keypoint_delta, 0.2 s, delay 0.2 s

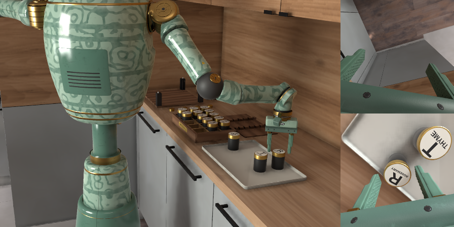R 411 595 1464, 0 100 -1, -98 0 21, 62. L -530 310 2082, 0 100 0, -98 0 20, 110. Base. Camera 674, 0 30 95, 100 -1 0

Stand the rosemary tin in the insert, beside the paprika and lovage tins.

R499518500501500500501501500 L500500500 B500500500
